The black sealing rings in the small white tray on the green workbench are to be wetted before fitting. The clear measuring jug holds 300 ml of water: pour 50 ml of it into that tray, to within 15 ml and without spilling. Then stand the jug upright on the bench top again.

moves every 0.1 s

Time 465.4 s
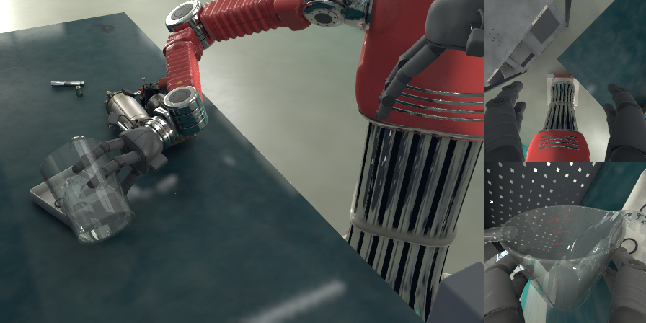C536 R438647427435525428485589544113t518438647i518567647m482561647r482440647e473623551 L566585388500600500404500529126t518574647i518426647m482426647r482574647e644540407

hold
hold
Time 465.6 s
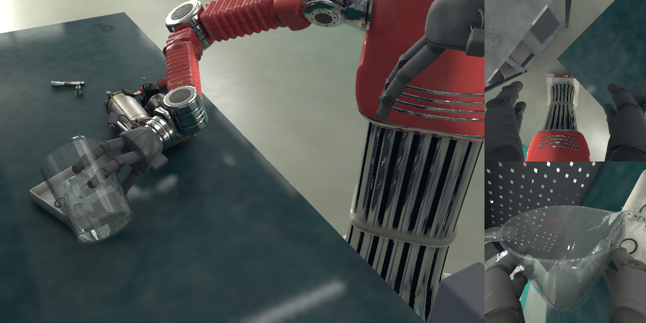C536 R438647427435525428485589544113t518438647i518567647m482561647r482440647e473623551 L566585388500600500404500529126t518574647i518426647m482426647r482574647e644540407

hold
hold
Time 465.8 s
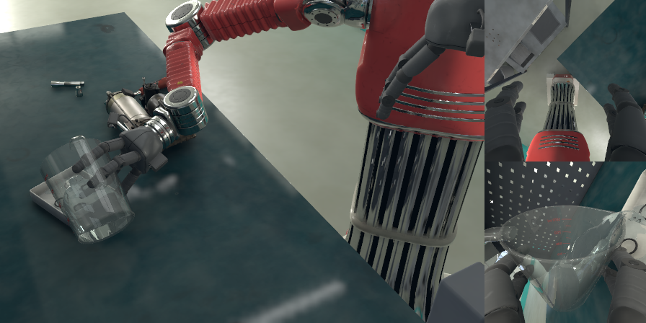C536 R438647427435525428485589544113t518438647i518567647m482561647r482440647e473623550 L566585388500600500404500529126t518574647i518426647m482426647r482574647e644540407

hold
hold
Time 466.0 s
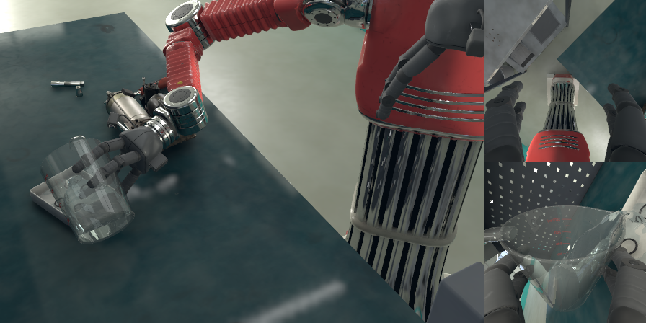C536 R438647427435525428485589544113t518438647i518567647m482561647r482440647e473623550 L566585388500600500404500529126t518574647i518426647m482426647r482574647e644540407

hold
hold
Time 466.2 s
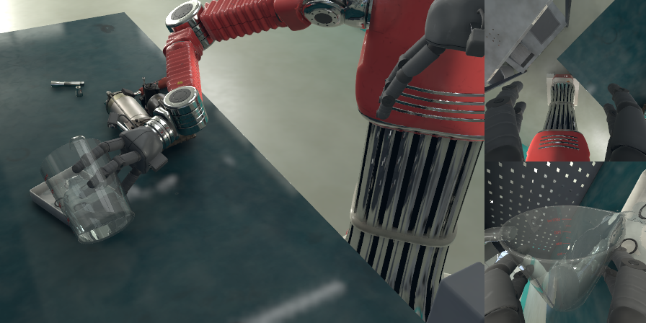C536 R438647427435525428485589544113t518438647i518567647m482561647r482440647e473623550 L566585388500600500404500529126t518574647i518426647m482426647r482574647e644540407

hold
Ri499456501m499457498r499541498
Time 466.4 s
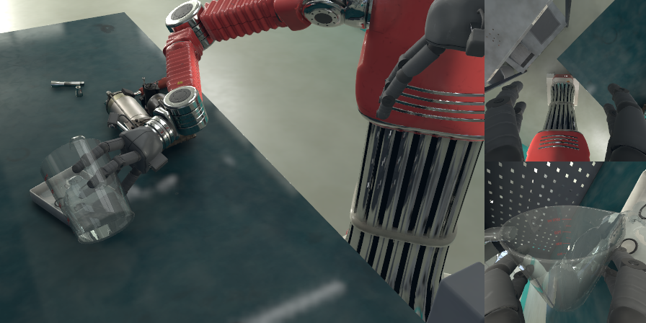C536 R438647427435525428485589544113t518438647i518567647m482561647r482440647e473623550 L566585388500600500404500529126t518574647i518426647m482426647r482574647e644540407

hold
hold
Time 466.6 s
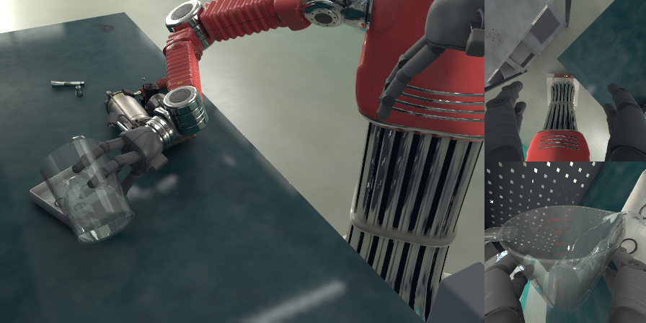C536 R438647427435525428485589544113t518438647i518567647m482561647r482440647e473623550 L566585388500600500404500529126t518574647i518426647m482426647r482574647e644540407

hold
hold
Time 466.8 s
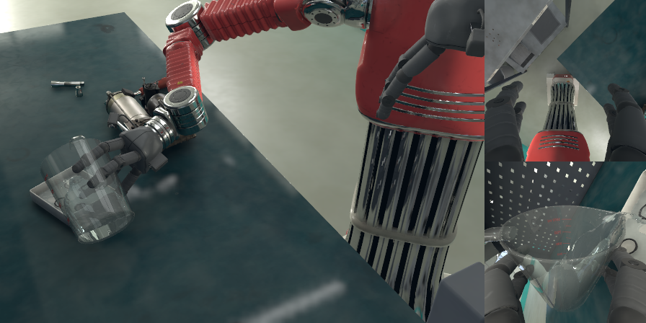C536 R438647427435525428485589544113t518438647i518567647m482561647r482440647e473623550 L566585388500600500404500529126t518574647i518426647m482426647r482574647e644540407

hold
hold
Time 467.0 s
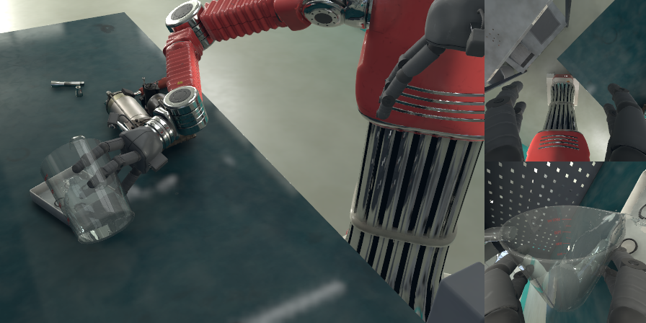C536 R438647427435525428485589544113t518438647i518567647m482561647r482440647e473623550 L566585388500600500404500529126t518574647i518426647m482426647r482574647e644540407

hold
hold
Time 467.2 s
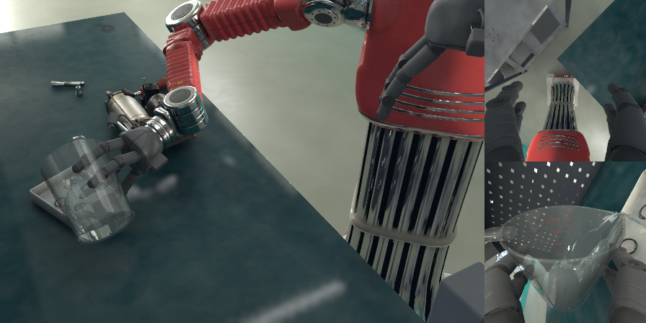C536 R438647427435525428485589544113t518438647i518567647m482561647r482440647e473623550 L566585388500600500404500529126t518574647i518426647m482426647r482574647e644540407

R501499500501500501500
R501501500504500503500
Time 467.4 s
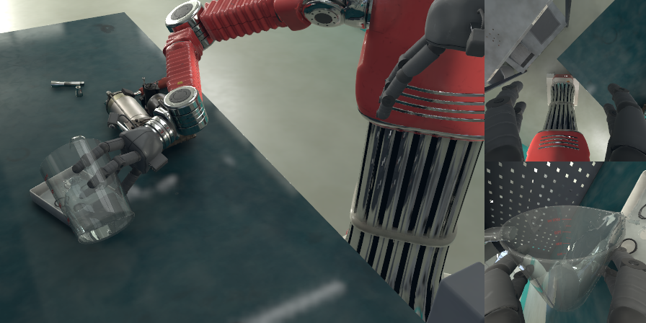C536 R438648426435525428484588545113t518438647i518567647m482561647r482440647e473623550 L566585388500600500404500529126t518574647i518426647m482426647r482574647e644540407

R502499499507500505500
R502496499509500506500
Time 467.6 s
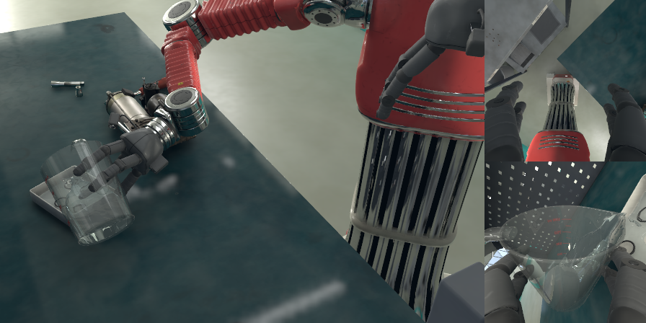C536 R438648426434526430481585549113t518438647i518567647m482561647r482440647e471621549 L565585388500600500404500529126t518574647i518426647m482426647r482574647e644540407

R502488499511500508500
R502483498513499509500
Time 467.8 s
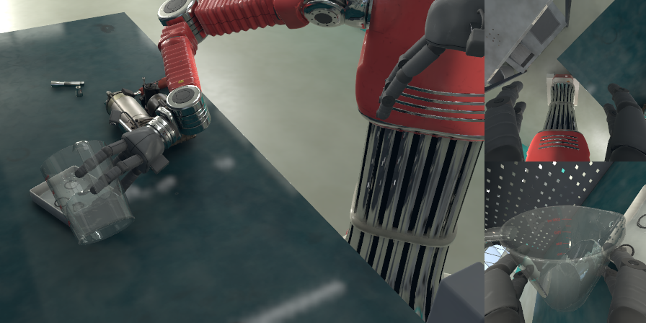C536 R438647426432528432477580556113t518438647i518567647m482561647r482440647e469616547 L565585388500600500404500529126t518574647i518426647m482426647r482574647e644540407

R503482496514498510500i499456501m499458498r499540498
R503486495514496510500i499456501m499458498r499540498
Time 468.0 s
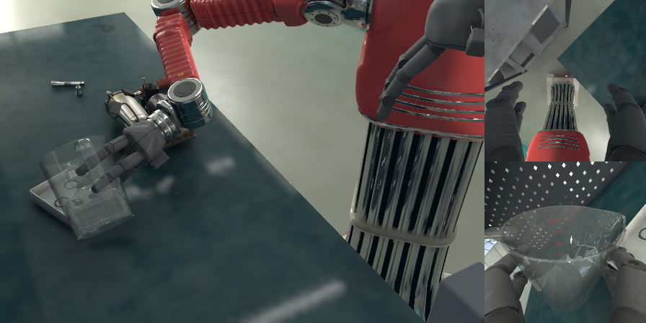C536 R438643425431530434470571563113t518438647i518567647m482561647r482440647e466610544 L566585388500600500404500529126t518574647i518426647m482426647r482574647e644540407

R503488494514495511500i499456501m499457498r499540498
R503490493514495511500i499456501m499457498r499540498
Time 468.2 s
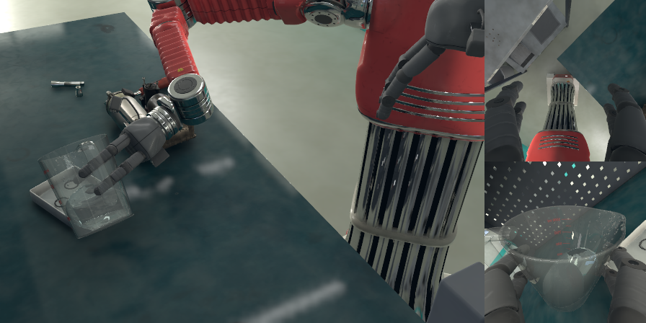C536 R439641424431532435462561569113t518438647i518567647m482561647r482440647e464605541 L566585388500600500404500529126t518574647i518426647m482426647r482574647e644540407

R504491492514495511500i499456501m499457498r499541498
R504492492514495512500i499456501m499457498r499541498
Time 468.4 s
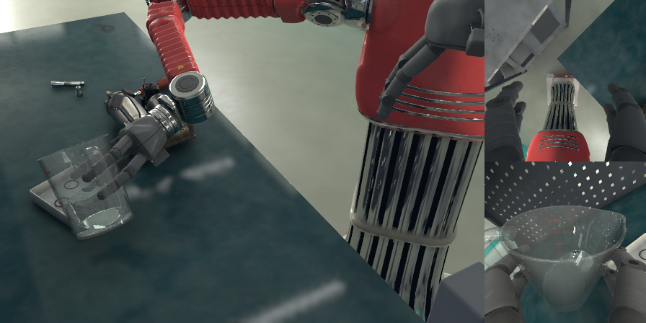C536 R440640422431533436455550574113t518438647i518567647m482561647r482440647e462600537 L566585388500600500404500529126t518574647i518426647m482426647r482574647e644540407

R504494491513495512500i499456501m499457498r499541498
R504496491513495512500i499456501m499457498r499540498
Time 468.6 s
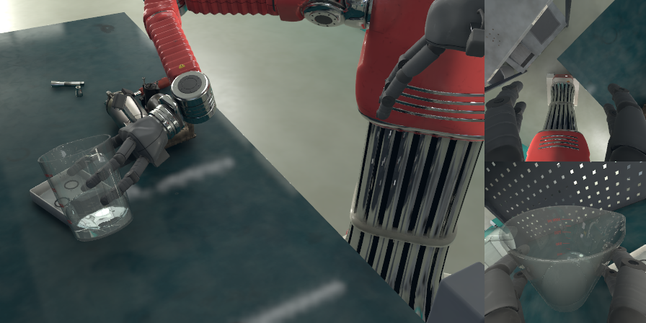C536 R440639420430533436448538577113t518438647i518567647m482561647r482440647e460594533 L566585388500600500404500529126t518574647i518426647m482426647r482574647e644540407

R505498490513495512500i499456501m499457498r499541498
R505500490513495512500i499456501m499457498r499541498
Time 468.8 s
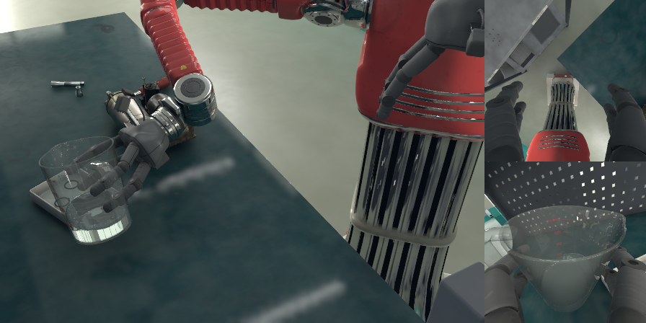C536 R441639418430533437442525578113t518438647i518567647m482561647r482440647e459588527 L566585388500600500404500529126t518574647i518426647m482426647r482574647e644540407

R505503490512494513500t501527502i499456501m499457498r499541499
R504508491511494512500
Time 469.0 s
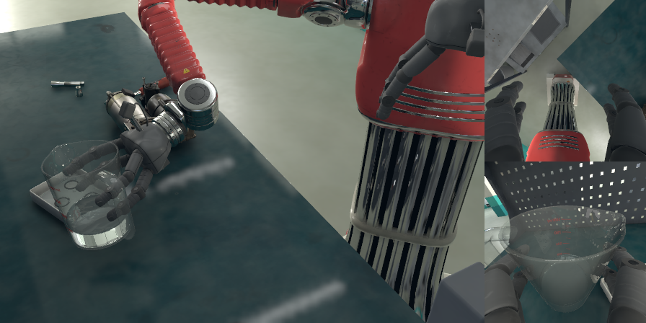C536 R442640415429532437437512577113t518438647i518567647m482561647r482440647e459582520 L566585388500600500404500529126t518574647i518426647m482426647r482574647e644540407

R504519492508493509500i499456501m499456498r499541499e500489473
R504527492505493505500e501498472
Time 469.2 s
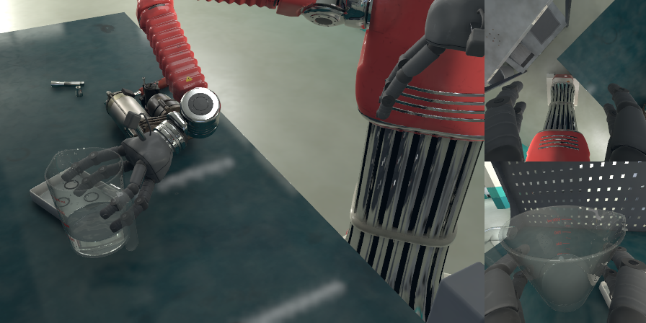C536 R443644413430531436433502574113t519438647i518567647m482561647r482440647e459579514 L566585388500600500404500529126t518574647i518426647m482426647r482574647e644540407

R503528496i499455501m499456498r499541499
R502519499
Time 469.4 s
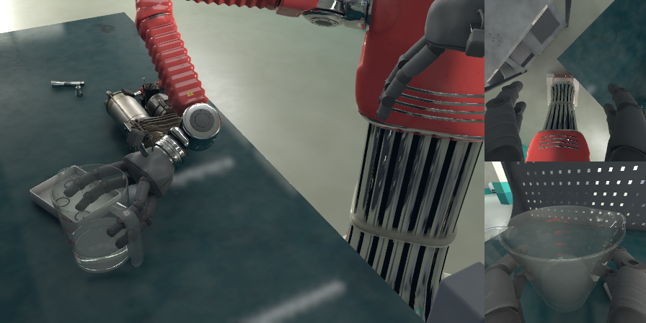C536 R443651412432532434430500572113t519438647i518567647m482561647r482440647e459579509 L565585388500600500404500529126t518574647i518426647m482426647r482574647e644540407

R501509501e501499488
Re501496493
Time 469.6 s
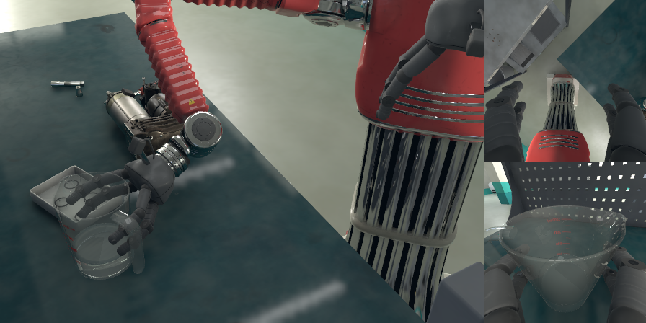C536 R444653412432531434430500572113t519438647i518567647m482561647r482440647e459579506 L566585388500600500404500529126t518574647i518426647m482426647r482574647e644540408

R500499502500500500500
hold
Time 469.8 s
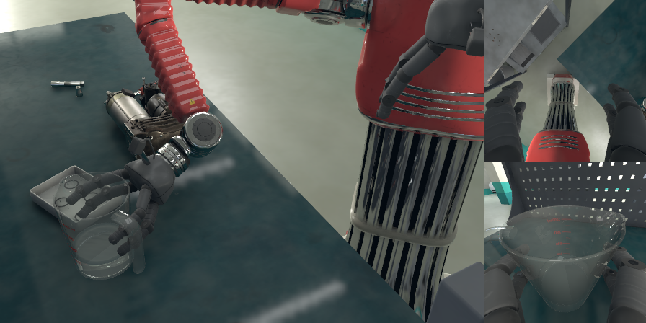C536 R444653412432531434430500572113t519437647i518567647m482561647r482440647e459578505 L566585388500600500404500529126t518574647i518426647m482426647r482574647e644539407

hold
R500499501t500521502i499466503m499467500r499531501
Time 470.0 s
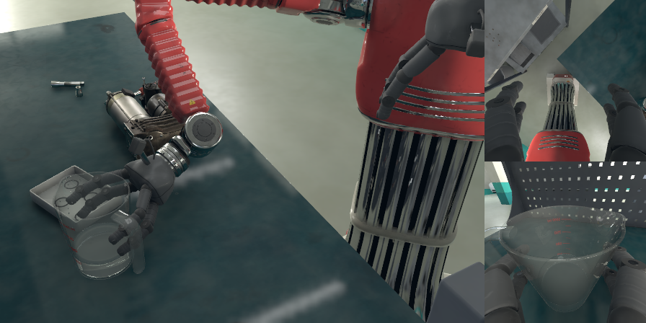C536 R444653412432531434430500572113t519437647i518567647m482561647r482440647e459579505 L566585388500600500404500529126t518574647i518426647m482426647r482574647e644539407

Rt500507501i500489502m500489501r500510501
Rt500499500i500501500m500501500r500499500
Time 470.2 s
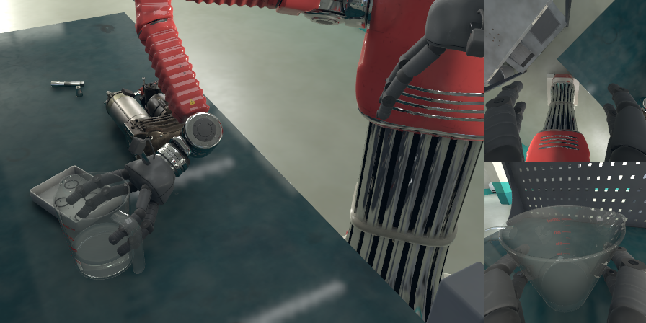C536 R444653412432531434430500572114t519437647i518567647m482561647r482439647e459579505 L566585388500600500404500529126t518574647i518426647m482426647r482574647e644539407

hold
hold
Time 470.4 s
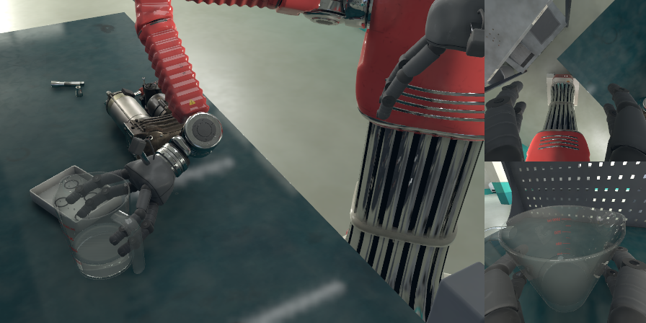C536 R444654412432531434430500572118t519435647i518569647m482563647r482437647e459579505 L566585388500600500404500529126t518574647i518426647m482426647r482574647e644539407

Rt500500501i500500501m500500501r500500501
Rt500498501i500502501m500502501r500498501
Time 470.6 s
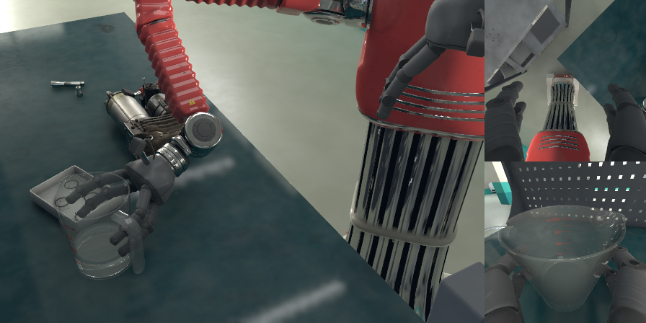C536 R444654412432531434430500572119t519435647i518569647m482563647r482437647e459579505 L566585388500600500404500529126t518574647i518426647m482426647r482574647e644539407

Rt500493500i500504500m500508500r500492500
Rt500492500m500510500r500490500
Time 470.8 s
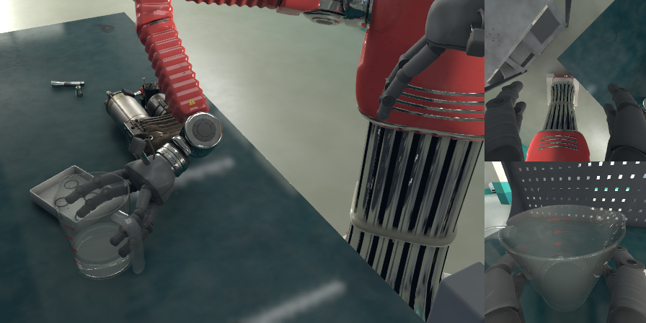C536 R444654412432531434430500572124t519432647i518572647m482566648r482434647e459579505 L566585388500600500404500529126t518574647i518426647m482426647r482574647e644539407

Rt500493499m500508499r500492499
Rt500497500
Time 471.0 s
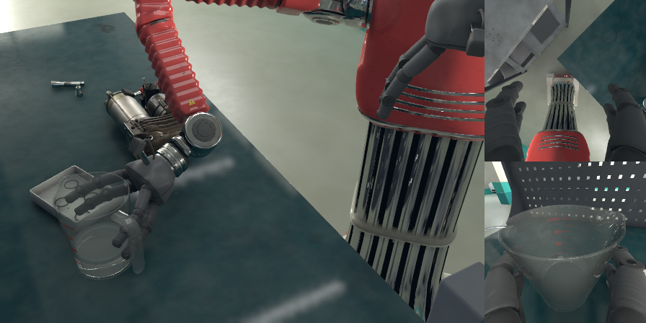C536 R443654412432531434430500572126t519426647i518573647m482573647r482427647e459579505 L566585388500600500404500529126t518574647i518426647m482426647r482574647e644539407

Ri500501500
R501498502t500501500
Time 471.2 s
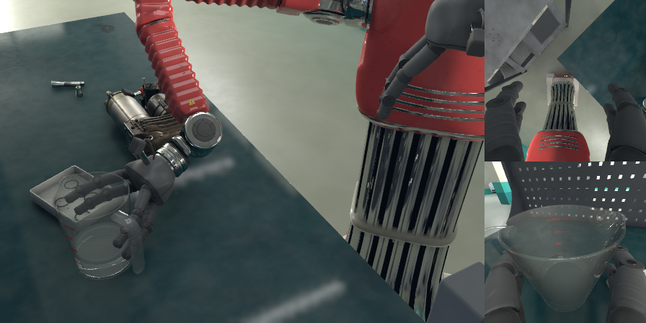C536 R443654412432531434430500572126t519425647i518573647m482574647r482427647e459579505 L566585388500600500404500529126t518574647i518426647m482426647r482574647e644539407

R505498506
R510498511
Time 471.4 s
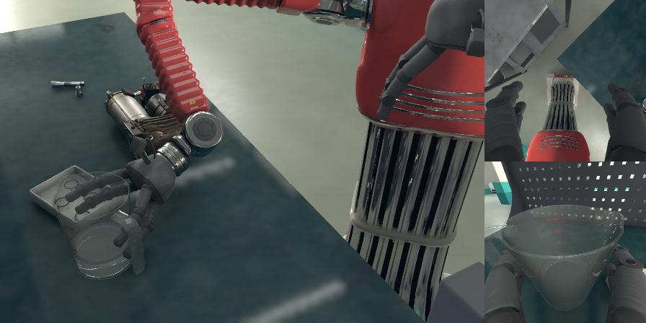C536 R444654412432531434430500572126t519426647i518574647m482574647r482426647e459579506 L566585388500600500404500529126t518574647i518426647m482426647r482574647e644539407

R519496519
R526493526e498507523
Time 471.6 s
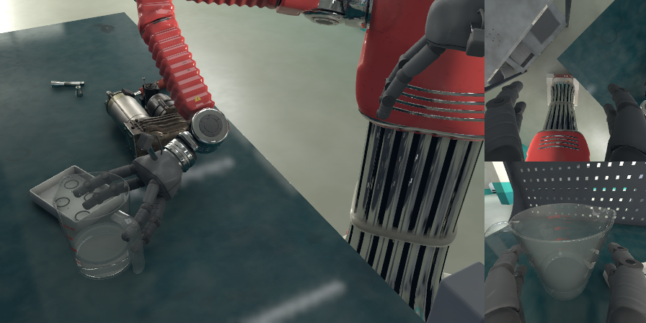C536 R448653416432531434430500572126t519426647i518574647m482574647r482426647e459579509 L566585388500600500404500529126t518574647i518426647m482426647r482574647e644539407

R530489530e499512528
R531486531e500515533
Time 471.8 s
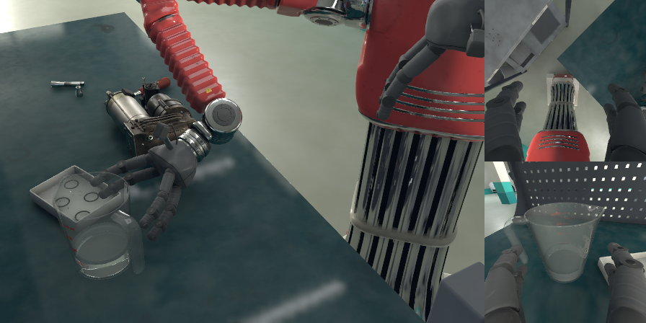C536 R454651423432532434430500572126t519426647i518574647m482574647r482426647e458582515 L566585388500600500404500529126t518574647i518426647m482426647r482574647e644540407

R527483526e501512530
R522482522e502503520 Le501498501
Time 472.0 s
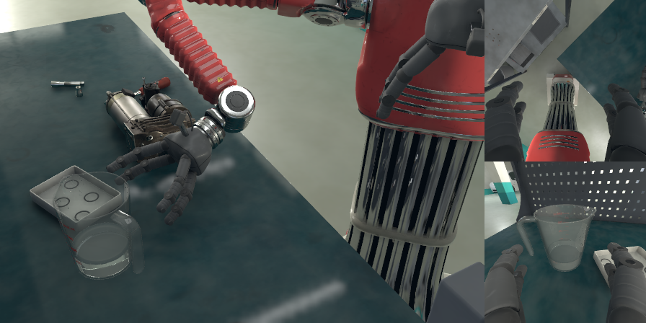C536 R460648428432532434430500572126t519426647i518574647m482574647r482426647e459585522 L566585388500600500404500529126t518574647i518426647m482426647r482574647e644539407

R515485515e502493507
R509490509e501489500
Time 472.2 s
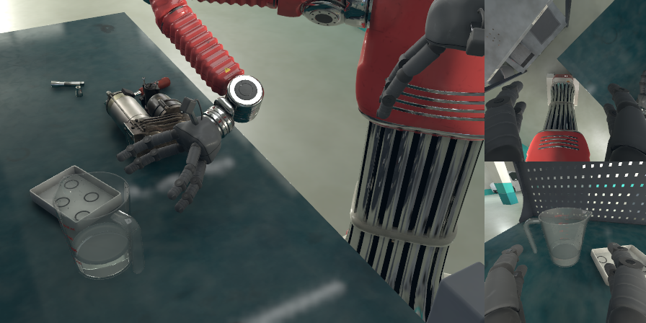C536 R464645432432531434430500572126t519426647i518574647m482574647r482426647e459584524 L566585388500600500404500529126t518574647i518426647m482426647r482574647e644539408

R503494504e501494498
R501497502
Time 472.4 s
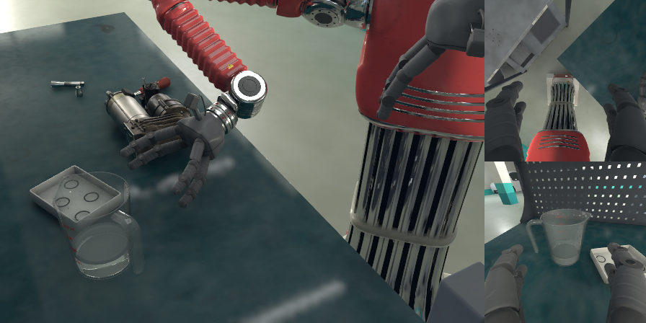C536 R465644432432531434430500572126t519426647i518574647m482574647r482426647e459582524 L566585388500600500404500529126t518574647i518426647m482426647r482574647e644539408

hold
hold
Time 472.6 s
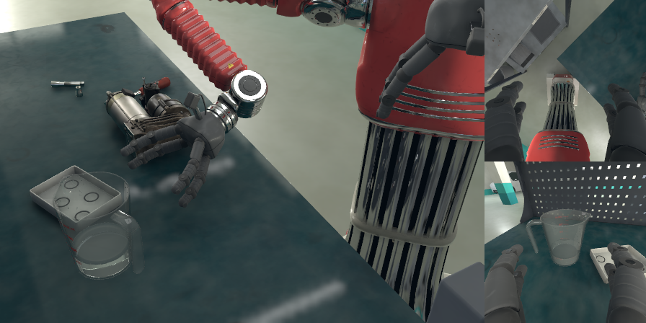C536 R465644432432531434430500572126t519426647i518574647m482574647r482426647e459582524 L566585388500600500404500529126t518574647i518426647m482426647r482574647e644539408

hold
hold
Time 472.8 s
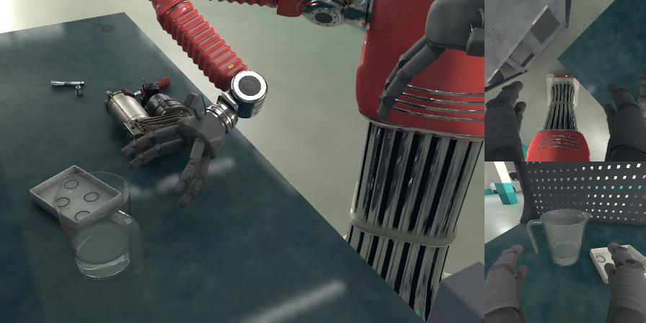C536 R465644432432531434430500572126t519426647i518574647m482574647r482426647e459582524 L566585388500600500404500529126t518574647i518426647m482426647r482574647e644539408

hold
hold
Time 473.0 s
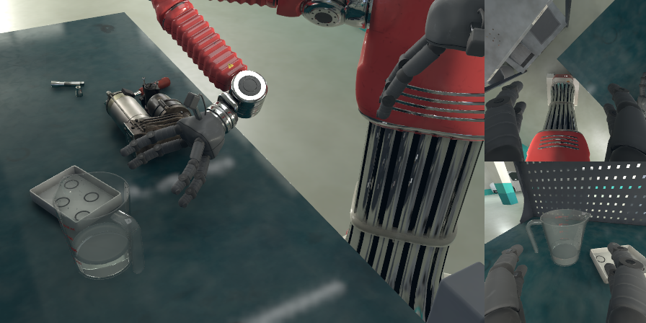C536 R465644432432531434430500572126t519426647i518574647m482574647r482426647e459582524 L566585388500600500404500529126t518574647i518426647m482426647r482574647e644539408

hold
hold
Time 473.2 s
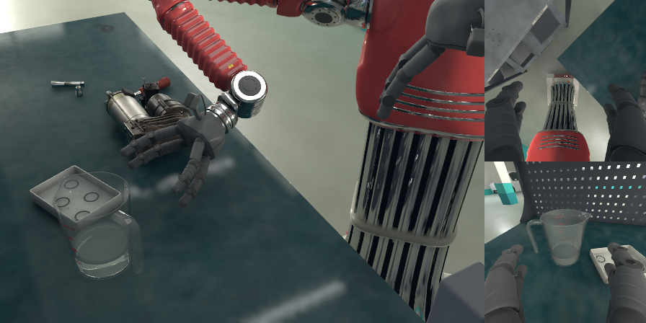C536 R465644432432531434430500572126t519426647i518574647m482574647r482426647e459582524 L566585388500600500404500529126t518574647i518426647m482426647r482574647e644539408

hold
hold
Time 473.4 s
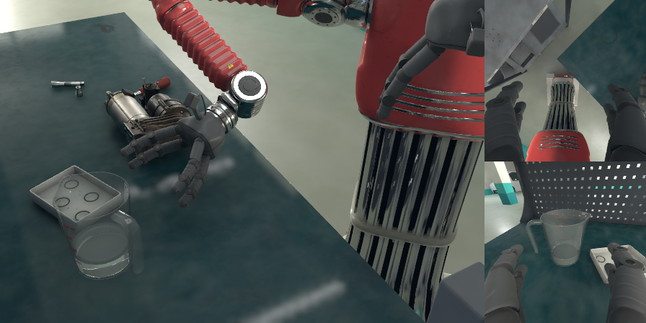C536 R465644432432531434430500572126t519426647i518574647m482574647r482426647e459582524 L566585388500600500404500529126t518574647i518426647m482426647r482574647e644539408

hold
hold
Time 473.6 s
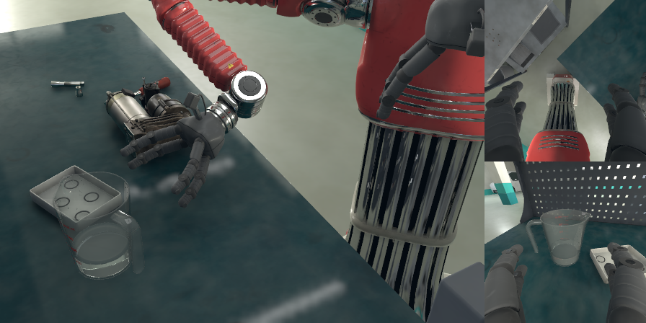C536 R465644432432531434430500572126t519426647i518574647m482574647r482426647e459582524 L566585388500600500404500529126t518574647i518426647m482426647r482574647e644539408

hold
hold
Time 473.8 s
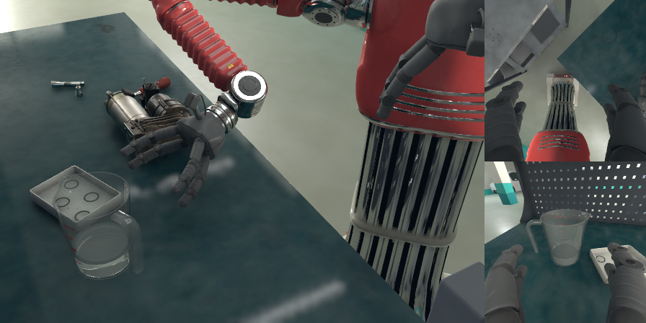C536 R465644432432531434430500572126t519426647i518574647m482574647r482426647e459582524 L566585388500600500404500529126t518574647i518426647m482426647r482574647e644539408

hold
hold
